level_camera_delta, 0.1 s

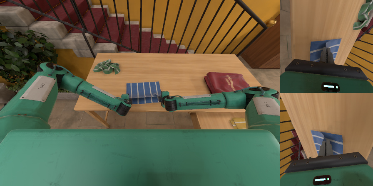R 176 656 388, -4 72 70, 6 70 -71, 3. L -103 653 363, -4 71 70, -5 -70 71, 2. Base. Head 0 57. Camera 1532, 0 84 54, 100 0 0

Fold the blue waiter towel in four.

R502504500501500499500 L498504499500500501501 B500500500 E500500
